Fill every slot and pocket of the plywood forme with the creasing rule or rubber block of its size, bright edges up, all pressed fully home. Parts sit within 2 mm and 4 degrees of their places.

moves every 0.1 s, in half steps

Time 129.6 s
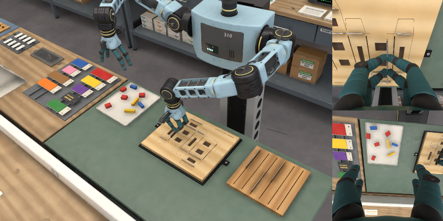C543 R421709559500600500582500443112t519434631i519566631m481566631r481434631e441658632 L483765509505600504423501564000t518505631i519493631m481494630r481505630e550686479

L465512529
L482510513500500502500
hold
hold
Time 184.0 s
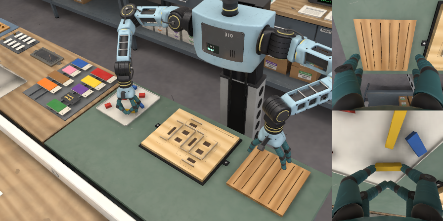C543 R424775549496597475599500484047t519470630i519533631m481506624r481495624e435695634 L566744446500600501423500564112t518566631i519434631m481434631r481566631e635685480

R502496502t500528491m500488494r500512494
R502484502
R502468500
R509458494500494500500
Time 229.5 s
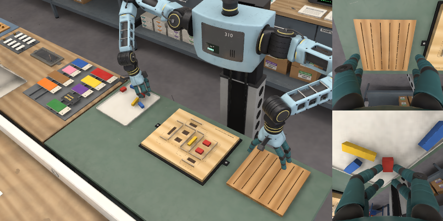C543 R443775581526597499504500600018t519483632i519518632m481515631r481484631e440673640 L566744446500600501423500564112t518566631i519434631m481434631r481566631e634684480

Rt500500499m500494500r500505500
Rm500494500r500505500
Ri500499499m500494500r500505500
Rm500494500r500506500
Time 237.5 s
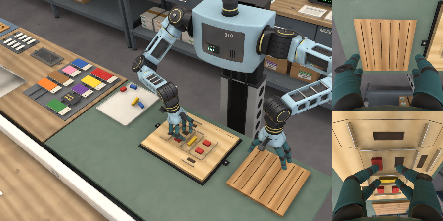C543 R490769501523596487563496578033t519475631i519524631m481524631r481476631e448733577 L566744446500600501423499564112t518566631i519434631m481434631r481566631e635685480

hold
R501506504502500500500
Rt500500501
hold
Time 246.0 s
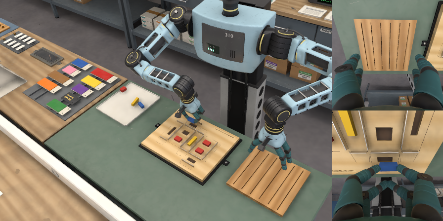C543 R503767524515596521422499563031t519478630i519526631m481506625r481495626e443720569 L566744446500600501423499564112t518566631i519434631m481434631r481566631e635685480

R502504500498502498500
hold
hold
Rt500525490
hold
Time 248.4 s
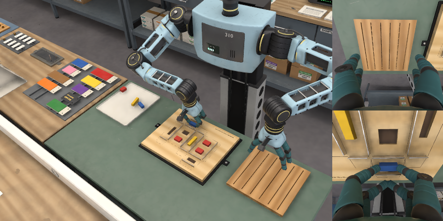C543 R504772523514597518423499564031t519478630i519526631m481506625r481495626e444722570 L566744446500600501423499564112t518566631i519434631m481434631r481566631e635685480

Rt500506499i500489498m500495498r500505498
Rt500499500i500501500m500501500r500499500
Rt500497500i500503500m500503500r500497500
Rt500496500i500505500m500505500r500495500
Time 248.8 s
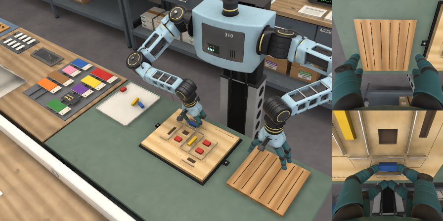C543 R504772523514597518423499564036t519476631i519528631m481508626r481493626e444722570 L566744446500600501423499564112t518566631i519434631m481434631r481566631e635685480

Rt500489499i500511499m500518503r500481503
Rt500488500i500509500m500520504r500479504
Rt500492500i500503500m500518504r500481504
Rt500500501i500498500m500512502r500488502
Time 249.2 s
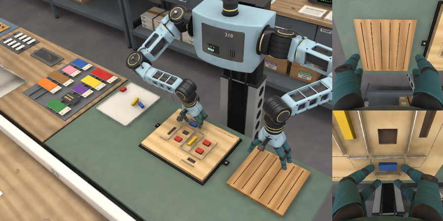C543 R504772523514597518423499564055t519464631i519536631m481525630r481475630e444722570 L566744446500600501423499564112t518566631i519434631m481434631r481566631e635685480

Rt500503500
Rm500504501
Rt500502500r500498500
Ri500499500
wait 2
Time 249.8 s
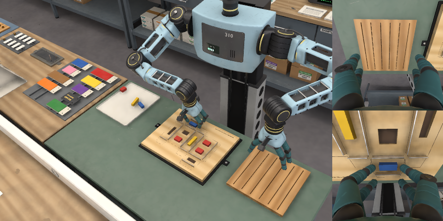C543 R504772523514597518423499564049t519467631i519533631m481532631r481468631e444722570 L566744446500600501423499564112t518566631i519434631m481434631r481566631e635685480

R494486503502500498500
R487472508506500497500
R471470521508498501500
R458482536509496504500
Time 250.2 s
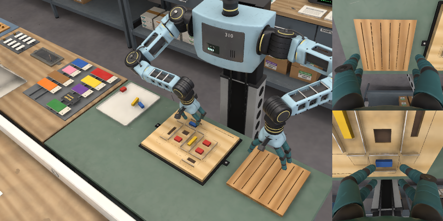C543 R501768525515597521423498563049t519468631i519533631m481532631r481468631e443720570 L566744446500600501423499564112t518566631i519434631m481434631r481566631e635685480

R463498531
R479506520503498504500
R493512507
R500512502
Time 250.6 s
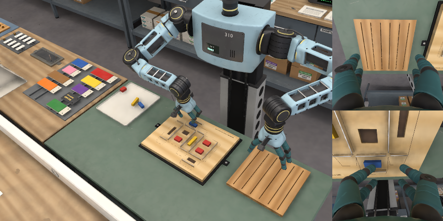C543 R497769528512597523422495562049t519468631i519533631m481532631r481468631e440720574 L566744446500600501423499564112t518566631i519434631m481434631r481566631e635685480

hold
Rt500499500
hold
hold
R490490510t500504500i500495500m500495500r500505500
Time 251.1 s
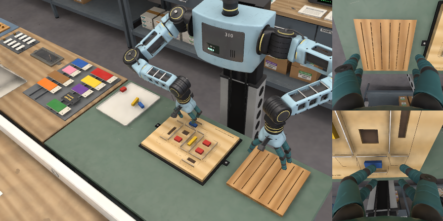C543 R497769528513597522422496562048t518469631i519533631m481532631r481468631e441720574 L566744446500600501423499564112t518566631i519434631m481434631r481566631e635685480

R479478520502502500500
R458476538i500495500m500495500
R437484556500504500500t500504500i500495500m500495500r500504500
R416492574t500504500i500495500m500495500r500504500
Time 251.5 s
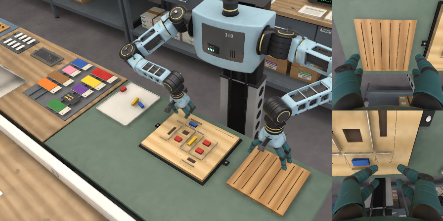C543 R489766535513597522423496563037t519474631i519527631m481526631r481473631e436717581 L566745446500600501423499564112t518566631i519434631m481434631r481566631e635685480

R404498586500504498500t500502500m500496499
R397500592t500509498i500485496m500484496r500515496
R395500594t500503500i500494499m500494499r500505499
R393500594500502500500t500510498i500485496m500485496r500514496
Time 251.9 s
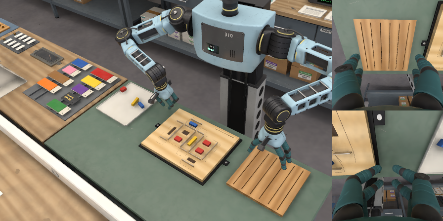C543 R471766550514597521424497565021t519480630i519517629m481516629r481482629e430710604 L566744446500600501423499564112t518566631i519434631m481434631r481566631e635685480

R393498592t500496501i500506502m500507502r500494502
R393498592500504500500
R395498592
R395500592500502500500
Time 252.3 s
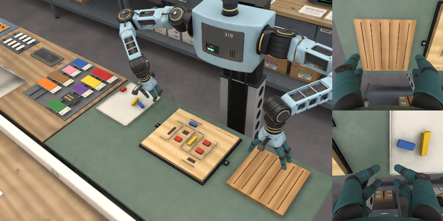C543 R452766566515597520425498566029t519477631i519522631m481522631r481478631e432697627 L566744446500600501423499564112t518566631i519434631m481434631r481566631e635685480

R395500592500502498500
R395498592
R395498592500502500500
R397498592500502500500
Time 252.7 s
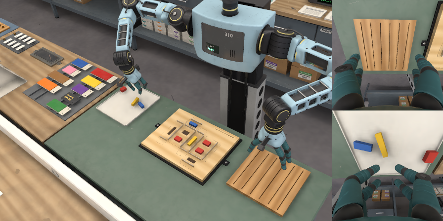C543 R434766583517597520426499567031t519476631i519523631m481523631r481477631e438685640 L566744446500600501423499564112t518566631i519434631m481434631r481566631e635685480

R398500591500504500500
R409500581e523482528
R425502566e515490518
R447508546500502502500
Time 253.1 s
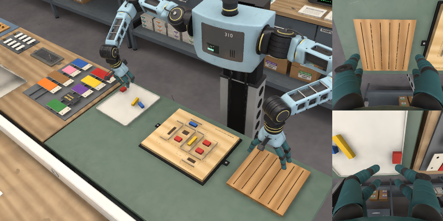C543 R418766596518597519427500568031t519476631i519523631m481523631r481477631e443681646 L566744446500600501423500564112t518566631i519434631m481434631r481566631e635685480

R467514532
R483512517
R493506507500500500500
hold
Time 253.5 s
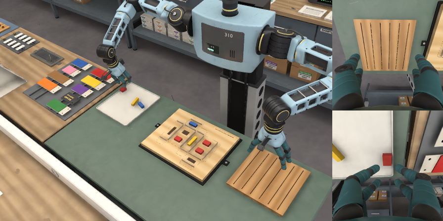C543 R415768599518596519427500569031t519476631i519523631m481523631r481477631e443680646 L566744446500600500423500564112t518566631i519434631m481434631r481566631e635685480

hold
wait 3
R504500499
hold
hold
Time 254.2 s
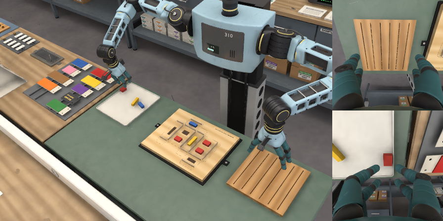C543 R415768599518597519427500569031t519476631i519523631m481523631r481477631e443680646 L566744446500600500423500564112t518566631i519434631m481434631r481566631e635685480

hold
R502512502
R500526502
R500536502
R500534502
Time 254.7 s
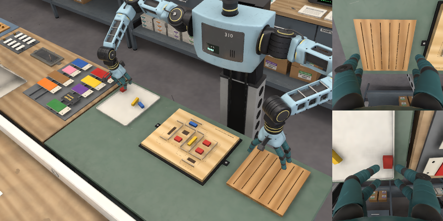C543 R415772599518596519427500569031t519476631i519523631m481523631r481477631e442682644 L566744446500600500423500564112t518566631i519434631m481434631r481566631e635685480

R500522502
R502510502
hold
hold
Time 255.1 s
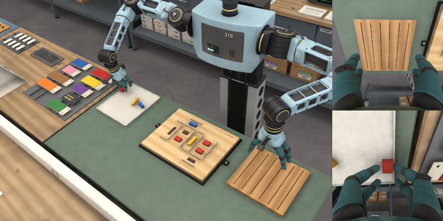C543 R415775599518596519427500569031t519476631i519523631m481523631r481477631e441683644 L566744446500600500423500564112t518566631i519434631m481434631r481566631e635685480

hold
Rt500504500i500495500m500495500r500504500
hold
Rt500504500i500495500m500495500r500504500
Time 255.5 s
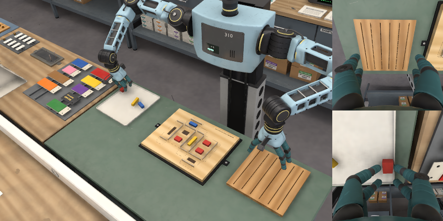C543 R415775599518597519427500569024t519480631i519520631m481520631r481480631e441683644 L566744446500600500423500564112t518566631i519434631m481434631r481566631e635685480

Rt500504500i500495500m500495500r500504500
Rt500504500i500495500m500495500r500504500
Rt500504500i500495500m500495500r500504500
Rt500499500i500500499m500495500r500504500
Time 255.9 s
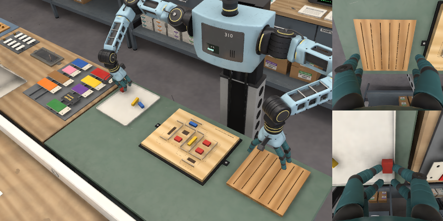C543 R415775599518597519427500569019t519482631i519517632m481514631r481484631e441683644 L566744446500600500423500564112t518566631i519434631m481434631r481566631e635685480

Ri500500499m500495500r500504500
Rm500495500r500504500
Rm500495500r500504500
Rm500495500r500504500
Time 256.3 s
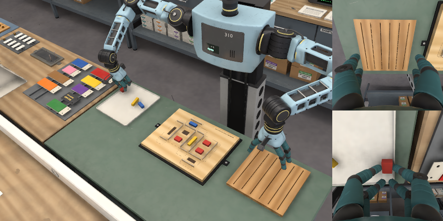C543 R415775599518597519427500569021t519480631i519518631m481509631r481488631e441683644 L566744446500600500423500564112t518566631i519434631m481434631r481566631e635685480

Rm500495500r500504500
Rm500498500r500499500
Rt500509497i500486495m500487493r500512494
Rt500518492i500473487m500476484r500524486
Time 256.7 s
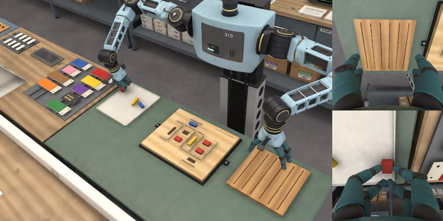C543 R415775599518597519427500569017t519482630i519516630m481504630r481492630e441683644 L566744446500600500423500564112t518566631i519434631m481434631r481566631e635685480

Rt500524489i500465480m500469477r500532479
Ri500467480
Rt500521490m500471479
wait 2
R500484502
R502468500
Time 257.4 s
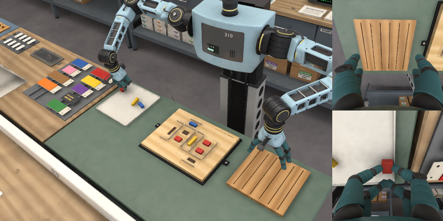C543 R415774599518596519427500569015t519484630i519515630m481503629r481493629e441682644 L566744446500600500423500564112t518566631i519434631m481434631r481566631e635685480

R509456492500506500500
R519456482500514500500
R534462463500526500500
R549468446500534500500
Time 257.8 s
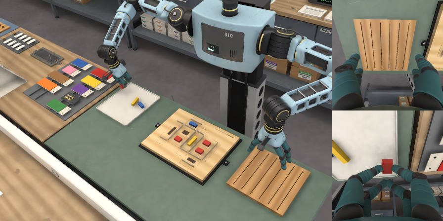C543 R417767596519597518433500574015t519484630i519515630m481503629r481493629e442680645 L566744446500600500423500564112t518566631i519434631m481434631r481566631e635685480

R566480427500540500500
R578490415500540500500
R583496408500540500500
R585498406500540498500
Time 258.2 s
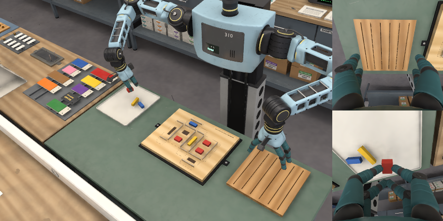C543 R430764581522597513452499588015t519484629i519515630m481503629r481493629e440683642 L566744446500600500423500564112t518566631i519434631m481434631r481566631e634685480

R585500406498542498500
R587500405498542498500
R587500405498542500500
R587500405500540500500
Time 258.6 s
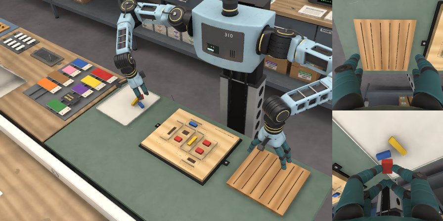C543 R445765564525597507475500597015t519484629i519515630m481503629r481493629e435691634 L566744446500600500423500564112t518566631i519434631m481434631r481566631e635685480

R587500405500540500500e471548430
R587498405498540498500e476548425
R585498408498542500500e481546416
R585498408498542500500
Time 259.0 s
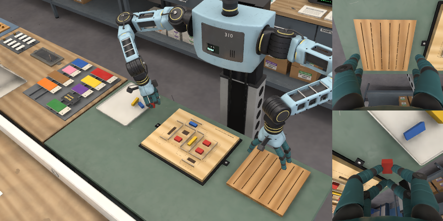C543 R460765547525597501500500600015t519484629i519515630m481503629r481493629e430700621 L566744446500600500423500564112t518566631i519434631m481434631r481566631e635685480

R585500408498542500500
R587500407498540498500
R587500407498540498500t500520491i500466479
R587500405500540500500
